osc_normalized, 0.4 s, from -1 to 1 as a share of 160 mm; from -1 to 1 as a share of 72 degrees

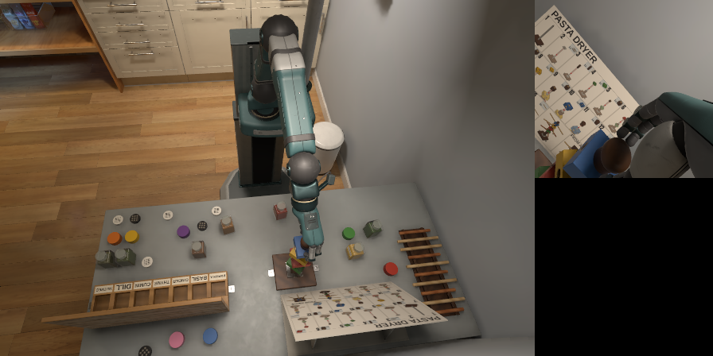R 661 47 346, 1 -5 -100, 99 12 1, 48, tips 15 15 124, 21 78 125, 4 78 125. Base. Camera 896 -115 1115, -50 9 -86, 11 99 3

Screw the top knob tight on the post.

[0.002, 0.004, -0.001, -0.160, -0.047, 0.214, 0.00, 0.000, 0.000, 0.000, 0.000, 0.000, 0.000, 0.000, 0.000, 0.000, 0.000, 0.000, 0.000]
